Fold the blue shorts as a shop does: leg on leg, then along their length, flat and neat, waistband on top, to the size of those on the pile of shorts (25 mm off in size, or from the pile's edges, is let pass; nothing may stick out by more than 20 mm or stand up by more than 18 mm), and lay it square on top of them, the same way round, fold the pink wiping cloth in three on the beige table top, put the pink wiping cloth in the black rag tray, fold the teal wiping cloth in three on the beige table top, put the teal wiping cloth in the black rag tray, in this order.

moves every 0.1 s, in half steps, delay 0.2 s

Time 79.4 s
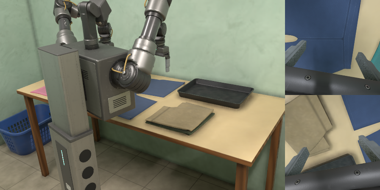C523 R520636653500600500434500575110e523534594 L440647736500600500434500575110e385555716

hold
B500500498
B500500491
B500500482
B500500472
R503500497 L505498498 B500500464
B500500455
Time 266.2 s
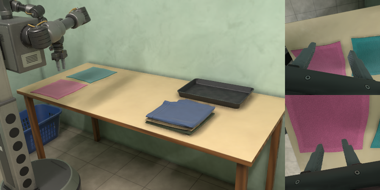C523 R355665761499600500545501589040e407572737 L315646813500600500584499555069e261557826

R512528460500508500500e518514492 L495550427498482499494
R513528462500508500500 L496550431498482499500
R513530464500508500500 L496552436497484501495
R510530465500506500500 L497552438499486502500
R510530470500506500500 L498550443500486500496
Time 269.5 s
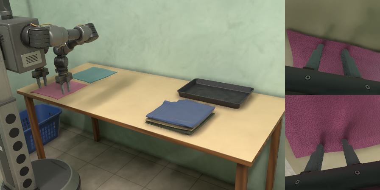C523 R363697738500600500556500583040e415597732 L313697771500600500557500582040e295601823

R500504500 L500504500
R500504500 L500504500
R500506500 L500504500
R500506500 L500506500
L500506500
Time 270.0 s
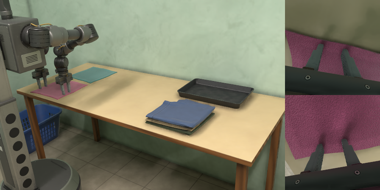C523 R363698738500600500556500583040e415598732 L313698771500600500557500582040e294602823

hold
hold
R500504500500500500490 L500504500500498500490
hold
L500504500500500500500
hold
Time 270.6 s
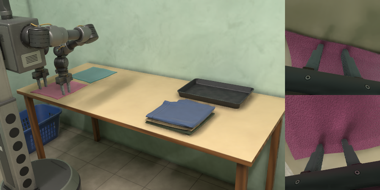C523 R363698738500600500556500583031e415598732 L313699771500600500556500583031e294603823

hold
R500506500 L500506500
R500504500500500500490 L500504500500500500490
hold
hold
R500506500
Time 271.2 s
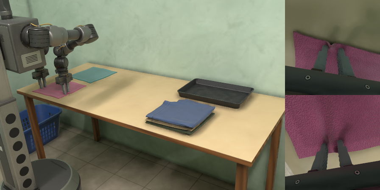C523 R363698738500600500556500583022e415598732 L313699771500600500556500583022e294603823

R500506500500500500490 L500506500500500500490
R500504500
L498504499
hold
R501504498500500500494 L497504501499500502493
R501506498500500500494 L497506501499500502493
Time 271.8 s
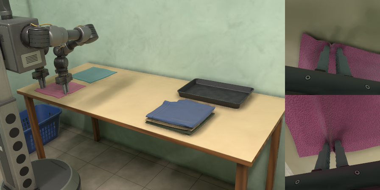C523 R363698738500600500556500583013e415598732 L313699771501600500556499583014e294603823

L497506501500500500495
R503504499498500499500 L497504501500500500495
hold
R501504498498500499490
hold
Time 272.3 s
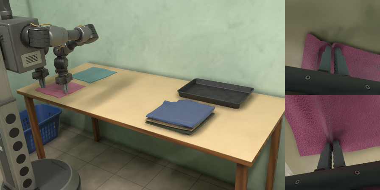C523 R363698738500600500556500583006e415598732 L313699771501600500556500583008e294603823

R503506499 L497506501
hold
R503504499
hold
L497504501
hold
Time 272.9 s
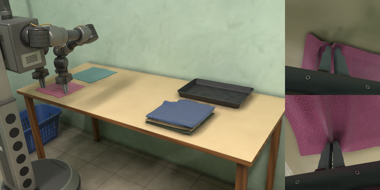C523 R363698738500600500556500583004e415598732 L313699771501600500556500583008e294603823

hold
R504498500500500500508 L497498503
R506488502500500500490 L498488504
R507482505 L501482507501502503500
R508476506 L503478510
R511472509 L504472512
R513468512498500499500 L505468513499500502500
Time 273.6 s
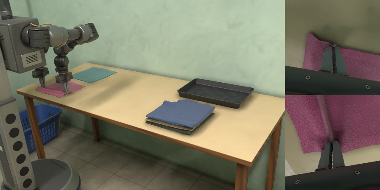C523 R364695739499600500556500583004e416595732 L314695772500600500557500582004e294599824

R515466515496500500500 L508466516497500503490
R517466518493500501500 L511466520495500507500
R518466520490500504500 L514468523493500508500
R519470521488500508500 L515470526490500509500
R522476524485500509500 L517476527487500510500
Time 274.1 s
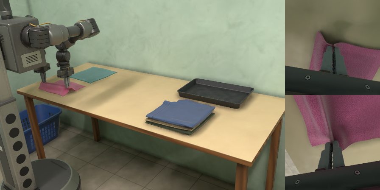C523 R366687743498600496556504583004e419588731 L316687776497600497557504582003e292590826

R523480529485500509500 L518480529487500512500
R525484530485500509500 L519486532487500512500
R526488532485500509500 L520488534485500511500
R526492532483500510500 L522492535485500511500
R525496530483500510500 L520496534485500511500e509488499
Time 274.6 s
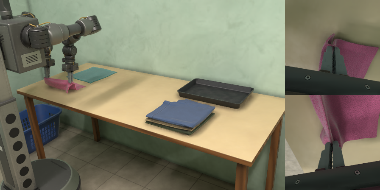C523 R372682750489598485555519581004e422584729 L321683784489598485556519581003e288585827

R525502530483500510500 L519502532485500511500
R525506530485500509500 L519506532485500511500
R522510526485500509500 L516510528487500512500
R519512523486500507500 L515512526487500510500
R517512518489500506500 L511512520490500509500
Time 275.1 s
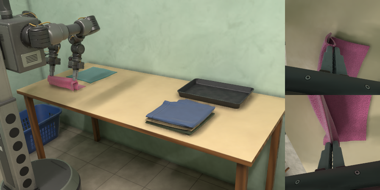C523 R377683758480594472553534578004e418586732 L327683791481594472553534578003e291584826

R513510512491500505500 L509510515493500508500
R508506506 L503506508
hold
hold
hold
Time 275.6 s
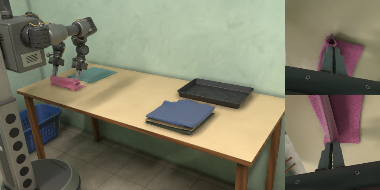C523 R379685761477591467551541576004e414588734 L329685795477591466551541576003e295586825

hold
R503500497498500499500
R503500497498500499509 L498500499500502500509
R504500500 L499502502499502502500
R506502502497500501490 L502504505498500504490
R508506507495500502500 L507506509497500503500
R511510511495502502500 L511508515497502503500
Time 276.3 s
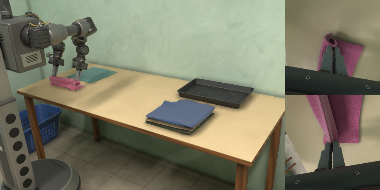C523 R379685761477591466551541576005e413588735 L329685795476591466552541575004e296586825

R511512511494502504500 L512510518496502505500
R511514509494500504500 L513512516496502505500
R511514509492500503500 L511512515496500505500
R511514509493500501500 L512514513494500504500
R510514508495502502500 L510516513494502504500
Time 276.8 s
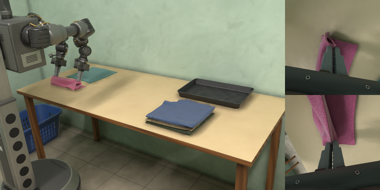C523 R381688764473589462550546573004e407592738 L332687798474589463551546573003e301589823

R508516507495502502500 L510516513
R508516506495500502500 L510516513497502503500
R507516505495500502500 L509516510496500505500
R505516504 L505518509496500505500
R505514504497500501500 L504516506497502503500
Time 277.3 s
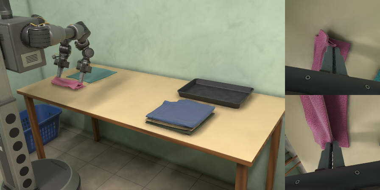C523 R384691766471586458550551570004e398597740 L335691802471586459550550571003e308592819

R505512504497500501500 L502512505497502501500
R504510502 L502510505
L501506503499500502500
hold
hold
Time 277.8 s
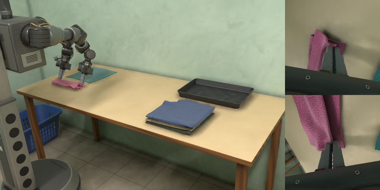C523 R384695767470585457549553569004e394601741 L336695803469585457549553569003e311595817

R502500501500500500510 L499500502501500498510
R504498502503500499513 L501498503503500497514
R503498503505500498500 L502498505503500497500
R504496506506500496505 L505496504506500496515
R504498506509500495500 L508498507509500495500
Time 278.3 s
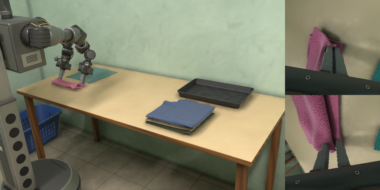C523 R385694767470586458550552570017e396600741 L336695804470586458550551570014e310595817

R506498507509500493503 L508498507509500493503
R508500507511500494500 L507500509510500491500
R509500510512500492500 L507498509513500490500
R508500512515500489500 L509500510515500489500
R508500512516500487503 L510500513516500487503
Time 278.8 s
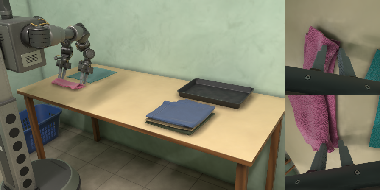C523 R386694769475590465552543573025e402597739 L337694806475590465552543573025e306593820

R508500512518500488500 L510500513516500487500
R507500514518500488500 L510500513518500488500
R510500513517500490500 L508500512518500488500
R510500513515500489500 L508500512515500489500
R511498511515500489500 L508498512513500488500e488488508
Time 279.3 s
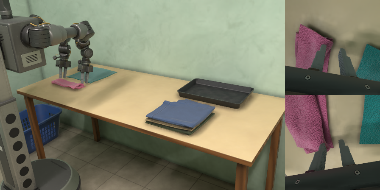C523 R388694773485596478556527579028e410593736 L340695809484596479556526578028e301590822

R506498511515500491500 L509498510513500490500
R508498507512500492500 L508498507512500492500
R504498506507500494500 L505498504509500493500
R503498503503500497500 L503498503
hold
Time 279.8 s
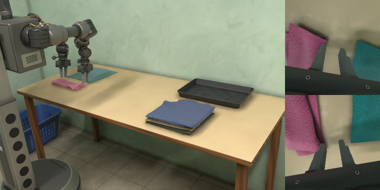C523 R390694775493599490558512581028e414591734 L342694811493599490558512581028e298588824

R500500500
L500500500
hold
R500496500503502499503 L500496500500502500503
R498490499503506497500 L498490499503506499500
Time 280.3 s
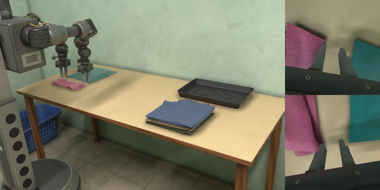C523 R391694776493599491558511581028e414591734 L342694812494599491558511581028e298588824

R498482499506512496506 L501482498506512496506
R498474499507516494500 L502474496509516493500
R496470498507520492505 L500468494507520492505
R496468498507524492500 L499466493507524492500
R494468500507528492500 L500468496507528494500
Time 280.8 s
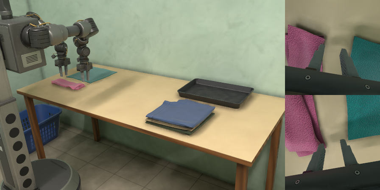C523 R390690776496600496565506576039e417588732 L342690811497600496565505576039e296584825

R494472498504530495500 L500472494505530498500
R494476498503532499504 L500476494503530499504
R496478498500532500500 L499478491500530500500
R495478496500532500500 L497478492500532500500
R491478496500532500500 L497478490500532500500e503474497
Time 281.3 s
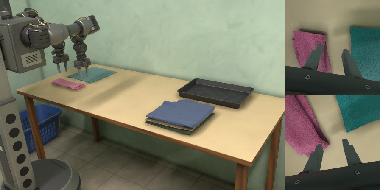C523 R389683775500600501582500557043e419584731 L342683810500600501582500557043e295578825

R493478495500532500500 L497480492500532500500
R492480494500532500500 L497478490500532500500
R494482493500532500503 L496480490500534500503
R492482494500534500500e500482500 L496482490500534500500
R490482492500534500505e500478500 L496484490500534500505
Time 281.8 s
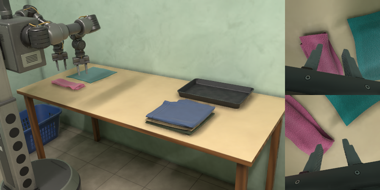C523 R387677774500600501596500529043e421583730 L341677807500600501596500529043e295572825

R489482491500534500500 L496484488500534500500
R489482491500536500500 L496482488500536500500
R490486492500536500500e497482501 L495486485499536502500
R491488490500536500500e495476502 L495486487500536500500
R489488489500536500500 L493486486500536500500
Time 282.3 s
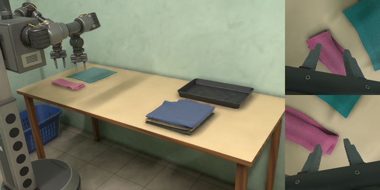C523 R385673772500600501600500501048e421579730 L340673805500600501600500502048e294569824

R487488488500536500500 L491488485500536500500
R487490488500538500500 L493492486500538500500
R488492487500538500500e498494499 L493492484500538500500e504486495
R488494487499538502500e498494499 L493494486499536502500e504486495
R489494489499532502500e497492501 L493494486499532502500e504488495
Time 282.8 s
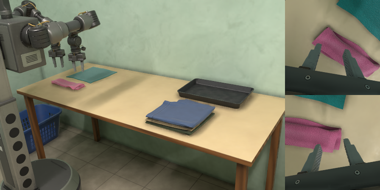C523 R382670769500600501595500469048e421577730 L339671801500600501595500470048e295565823

R491496490500528500500e495486502 L494498489500530500500
R492498493500524500500e495484502 L496498490500526500500
R494500493500520500500e497494501 L495500491500520500500
R495500496500514500500e500500500 L498500495500512500500
R497500497 L499498497
